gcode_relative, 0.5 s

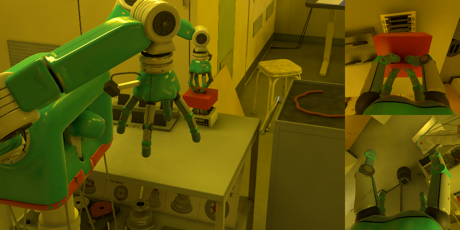R 417 -311 1355, 0 0 -100, -1 100 0, 126, tips 0 -73 123, 72 0 123, 0 72 123, -72 0 123. L 289 673 1040, 1 -1 -100, 82 57 0, 17, tips 0 16 121, 16 0 123, 0 -14 122, -14 0 122. Base. Camera 664 -1104 1777, -24 87 -42, 97 26 -1

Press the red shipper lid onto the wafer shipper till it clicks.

T2 G91 G1 X-3.9 Y26.6 Z-13.8 A0.1 B-0.3 C4.2 S2.9
